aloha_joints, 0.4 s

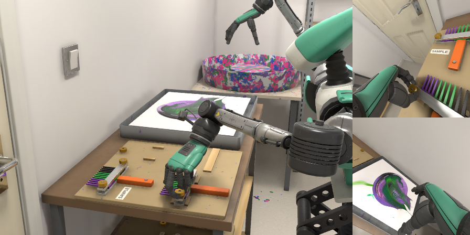R joints 160 81 -93 98 95 -105 18, 424 -420 334, 0 0 -100, 100 0 0, 96, tips 15 -12 123, 21 106 124, 4 106 125, -13 107 122, -28 104 102. L joints 143 73 -125 125 64 -95 104, 487 349 49, -1 0 -100, -56 -83 0, 17, tips 17 -31 124, 24 -62 125, 5 -63 124, -10 -40 61, -21 -39 55. Torso joints 153. Base. Camera 244 1273 577, 25 -91 -32, -96 -26 0
[2.491, 1.273, -2.185, 2.174, 1.117, -1.662, 1.808, 0.18, 0.017, -0.031, 0.124, 0.024, -0.062, 0.125, 0.005, -0.063, 0.124, -0.010, -0.040, 0.061, -0.021, -0.039, 0.055, 2.798, 1.407, -1.626, 1.710, 1.665, -1.833, 0.314, 1.00, 0.015, -0.012, 0.123, 0.021, 0.106, 0.124, 0.004, 0.106, 0.125, -0.013, 0.107, 0.122, -0.028, 0.104, 0.102, 0.153, 0.000, 0.000, 0.000]

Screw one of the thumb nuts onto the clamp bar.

[2.487, 1.632, -2.109, 2.214, 1.204, -1.197, 0.732, 0.03, 0.016, -0.044, 0.120, 0.023, -0.056, 0.123, 0.006, -0.055, 0.122, -0.010, -0.040, 0.058, -0.021, -0.041, 0.052, 2.797, 1.408, -1.626, 1.710, 1.664, -1.833, 0.313, 1.00, 0.015, -0.012, 0.123, 0.021, 0.106, 0.124, 0.004, 0.106, 0.125, -0.013, 0.107, 0.122, -0.028, 0.104, 0.102, 0.153, 0.000, 0.000, 0.000]
